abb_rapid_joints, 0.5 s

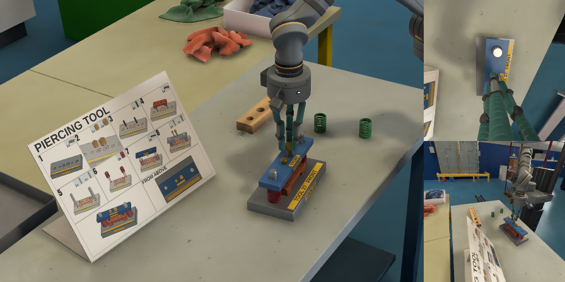R joints 8 -66 36 95 -16 57 78, 429 315 133, 2 0 -100, -56 -83 -1, 20. Torso joints 824. Base. Camera -315 1513 1081, 53 -65 -55, -80 -59 -8
MoveAbsJ [7.7,-65.9,36.2,94.7,-16.3,56.8,78.2], vmax, fine, tool0;
g_MoveTo 20.5;
Set_torso [824.0];
Set_base [0.0,0.0,0.0];

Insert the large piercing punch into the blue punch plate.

MoveAbsJ [7.2,-65.3,38.4,94.3,-15.9,55.7,88.3], vmax, fine, tool0;
g_MoveTo 10.0;
Set_torso [823.1];
Set_base [0.0,-0.1,0.0];
